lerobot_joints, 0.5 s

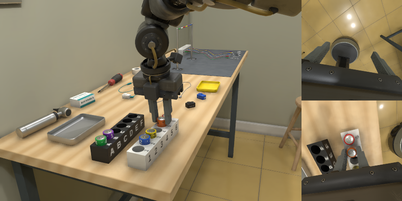R joints 111 29 101 79 63 26 114, 343 -743 59, -13 -12 -98, -68 73 0, 25. L joints 140 -10 -133 83 -41 54 -172, 527 -9 218, 0 0 -100, 0 -100 0, 110. Torso joints 596. Camera 581 -164 342, -32 -88 -35, -93 36 -4
{"right_j1.pos": 110.6, "right_j2.pos": 28.6, "right_j3.pos": 100.7, "right_j4.pos": 79.0, "right_j5.pos": 62.9, "right_j6.pos": 25.9, "right_j7.pos": 113.6, "right_grip.pos": 23, "left_j1.pos": 139.5, "left_j2.pos": -9.9, "left_j3.pos": -133.5, "left_j4.pos": 82.5, "left_j5.pos": -40.9, "left_j6.pos": 54.5, "left_j7.pos": -172.3, "left_grip.pos": 100, "t1.pos": 596.4}

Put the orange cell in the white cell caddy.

{"right_j1.pos": 110.1, "right_j2.pos": 28.8, "right_j3.pos": 101.3, "right_j4.pos": 78.9, "right_j5.pos": 62.5, "right_j6.pos": 25.5, "right_j7.pos": 114.0, "right_grip.pos": 32, "left_j1.pos": 139.5, "left_j2.pos": -10.0, "left_j3.pos": -133.5, "left_j4.pos": 82.5, "left_j5.pos": -40.9, "left_j6.pos": 54.5, "left_j7.pos": -172.3, "left_grip.pos": 100, "t1.pos": 596.4}
